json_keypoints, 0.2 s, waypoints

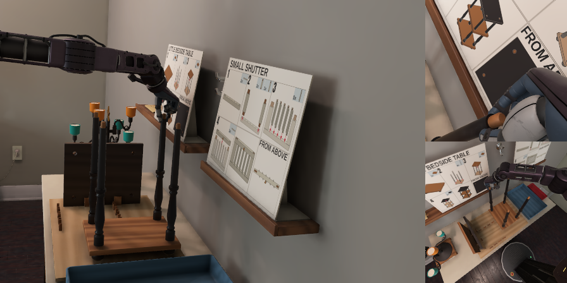R 675 5 412, 0 -1 -100, 87 49 0, 7, tips 11 24 104, 13 51 105, 6 37 58, -8 34 52, -18 33 47. Base. Camera 271 -1474 707, 36 91 -23, 93 -35 9
{"arm": {"points": [674.9, 6.5, 531.6, 663.6, -1.2, 411.6, 686.8, 12.0, 411.6], "thumb": [11.2, 24.3, 104.4], "index": [13.1, 50.5, 105.2], "middle": [5.5, 36.7, 57.7], "ring": [-8.4, 33.7, 51.6], "little": [-17.5, 33.2, 46.8]}, "base": [0.0, 0.0, 0.000]}

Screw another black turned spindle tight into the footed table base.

{"arm": {"points": [675.8, 6.6, 532.0, 665.7, 5.2, 412.1, 685.6, 7.1, 412.0], "thumb": [14.4, 39.0, 100.4], "index": [15.0, 38.1, 100.7], "middle": [5.5, 36.7, 55.1], "ring": [-8.5, 33.8, 50.0], "little": [-17.6, 33.2, 45.0]}}
